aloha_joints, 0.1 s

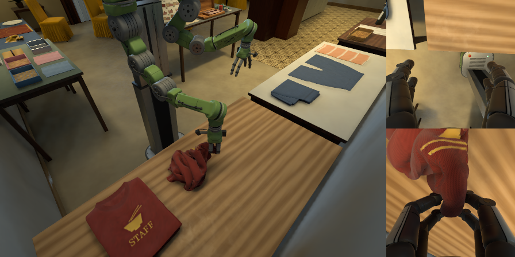R joints -7 21 23 57 138 120 12, 597 -135 941, 4 -1 -100, -70 72 -4, 5, tips 19 -11 144, 18 10 144, -18 9 143, -18 -8 143. L joints 38 -42 95 63 70 -159 122, 346 401 1087, 0 0 -100, 0 -100 0, 126, tips 18 74 147, 18 -74 147, -18 -74 147, -18 74 147. Torso joints 845. Base. Camera 958 -608 1694, -52 48 -71, 69 72 -2
[0.656, -0.733, 1.665, 1.105, 1.215, -2.774, 2.129, 1.00, 0.018, 0.074, 0.147, 0.018, -0.074, 0.147, -0.018, -0.074, 0.147, -0.018, 0.074, 0.147, -0.128, 0.361, 0.396, 0.988, 2.409, 2.102, 0.205, 0.04, 0.019, -0.011, 0.144, 0.018, 0.010, 0.144, -0.018, 0.009, 0.143, -0.018, -0.008, 0.143, 0.845, 0.000, 0.000, 0.000]

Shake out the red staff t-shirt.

[0.655, -0.731, 1.665, 1.103, 1.215, -2.773, 2.130, 1.00, 0.018, 0.074, 0.147, 0.018, -0.074, 0.147, -0.018, -0.074, 0.147, -0.018, 0.074, 0.147, -0.152, 0.283, 0.503, 1.049, 2.333, 2.213, 0.019, 0.00, 0.018, 0.017, 0.128, 0.018, -0.028, 0.118, -0.018, -0.027, 0.118, -0.018, 0.028, 0.118, 0.845, 0.000, 0.000, 0.000]
